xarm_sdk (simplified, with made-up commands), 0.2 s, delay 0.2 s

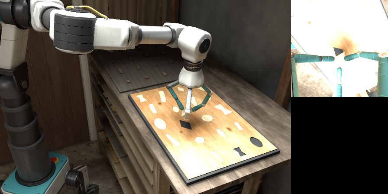R 3 -738 63, 2 1 -100, -41 -91 -2, 34, tips 0 -23 167, 21 11 167, -20 11 167. Base. Camera -854 -833 716, 80 23 -56, 28 -96 0
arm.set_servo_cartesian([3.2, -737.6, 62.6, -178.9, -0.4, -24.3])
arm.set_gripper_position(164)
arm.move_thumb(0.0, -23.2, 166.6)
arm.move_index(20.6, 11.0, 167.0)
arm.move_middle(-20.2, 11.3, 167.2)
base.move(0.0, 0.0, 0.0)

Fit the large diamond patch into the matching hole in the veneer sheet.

arm.set_servo_cartesian([7.0, -735.4, 39.4, -178.8, 0.1, 6.1])
arm.set_gripper_position(90)
arm.move_thumb(0.0, -18.8, 164.6)
arm.move_index(18.6, 8.0, 165.5)
arm.move_middle(-18.8, 8.9, 165.9)
base.move(0.0, 0.1, 0.0)
